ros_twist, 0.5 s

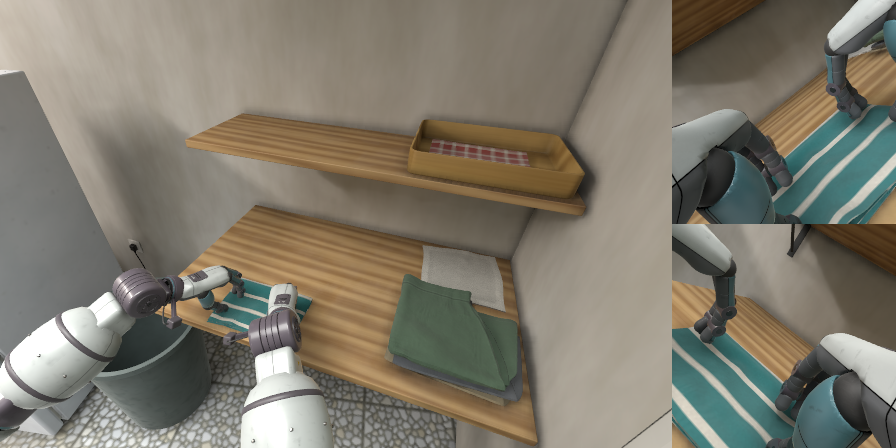R 735 -96 811, 32 10 -94, 90 29 34, 33, tips 22 32 153, 30 85 155, 6 86 155. L 732 75 812, 33 -11 -94, -88 32 -35, 33, tips 21 -32 153, 30 -85 154, 6 -85 154. Base. Camera 246 -394 1504, 78 26 -57, 33 -94 2

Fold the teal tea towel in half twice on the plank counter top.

right_twist: {linear: {x: -0.076, y: 0.009, z: 0.000}, angular: {x: 0.00, y: 0.00, z: 0.00}}
right_gripper: {position: 0.040}
right_thumb: {thumb_x: 0.000, thumb_y: -0.002, thumb_z: 0.000}
right_index: {index_x: 0.000, index_y: 0.000, index_z: 0.000}
right_middle: {middle_x: 0.000, middle_y: 0.000, middle_z: 0.000}
left_twist: {linear: {x: -0.061, y: 0.009, z: 0.001}, angular: {x: 0.00, y: 0.00, z: 0.00}}
left_gripper: {position: 0.042}
left_thumb: {thumb_x: 0.001, thumb_y: 0.005, thumb_z: 0.000}
left_index: {index_x: 0.000, index_y: 0.000, index_z: 0.000}
left_middle: {middle_x: 0.000, middle_y: 0.000, middle_z: 0.000}
cmd_vel: {linear: {x: 0.000, y: 0.000}, angular: {z: 0.000}}
